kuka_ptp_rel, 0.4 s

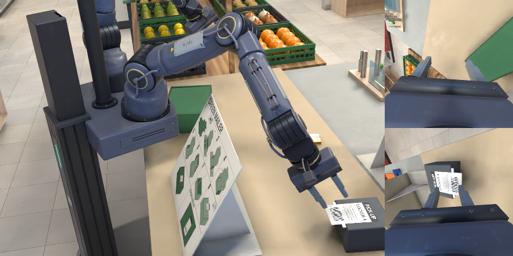R joints 54 50 -53 65 76 58 -1, 256 -797 137, 44 -24 -87, -77 41 -50, 45. L joints -68 27 -34 117 -35 30 -31, 426 14 289, 50 -3 -87, -86 5 -50, 82. Torso joints 573. Base. Camera -444 -1494 859, 39 79 -47, 87 -48 -9

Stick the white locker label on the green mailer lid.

R: PTP_REL {A1 -0.13, A2 1.33, A3 1.90, A4 2.38, A5 1.87, A6 -2.90, A7 -3.03}
